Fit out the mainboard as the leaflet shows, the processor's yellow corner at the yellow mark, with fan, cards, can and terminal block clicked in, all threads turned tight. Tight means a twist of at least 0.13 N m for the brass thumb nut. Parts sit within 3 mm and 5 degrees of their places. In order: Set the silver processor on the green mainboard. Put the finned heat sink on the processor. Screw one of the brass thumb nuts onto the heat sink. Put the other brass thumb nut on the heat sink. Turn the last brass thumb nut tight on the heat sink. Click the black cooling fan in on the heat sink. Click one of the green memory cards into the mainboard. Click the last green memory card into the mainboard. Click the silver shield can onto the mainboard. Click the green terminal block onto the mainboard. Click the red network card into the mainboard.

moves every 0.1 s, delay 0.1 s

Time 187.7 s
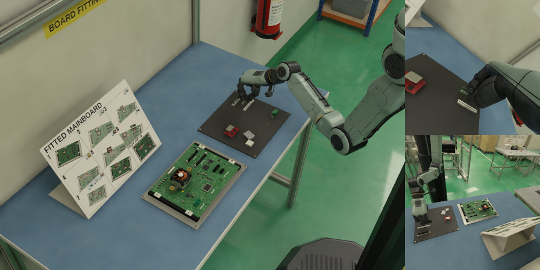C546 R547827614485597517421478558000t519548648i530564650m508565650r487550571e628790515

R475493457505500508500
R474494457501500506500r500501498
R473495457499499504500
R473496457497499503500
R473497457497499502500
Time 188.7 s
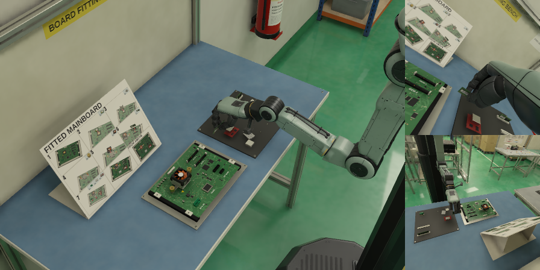C546 R518822566472595517425468558000t519548648i530564650m508565650r487551567e632792501

R472502461493499489500
R474504466493499487500
R478504472494500489500
R484505477496500492500
R489505483
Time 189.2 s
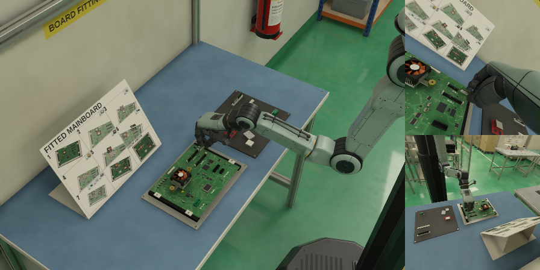C546 R505825547491599506421489560000t519548648i530564650m508565650r487551567e617789504

R494507488499499498500
R497508495
R498507498
hold
hold
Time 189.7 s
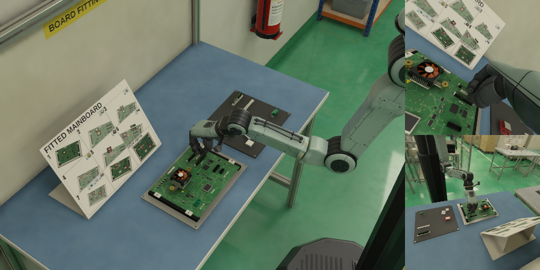C546 R503828543494600505420492559000t519548648i530564650m508565650r487551567e615789504

hold
R502503501500499501500
R503506501501498502500
R502507501501498502500
R500506500
